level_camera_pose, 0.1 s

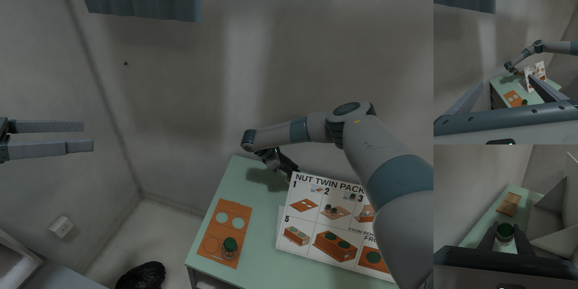R 334 656 598, 79 62 -3, -4 0 -100, 43. L -293 279 360, 78 34 52, 60 -22 -77, 128. Base. Camera 795, 0 65 76, 100 0 0
R584664399579562497496500400043 L427570340578534552560478423128 B500500500

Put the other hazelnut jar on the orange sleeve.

R565665393579562500500500400033 L427570340579534552560478423128
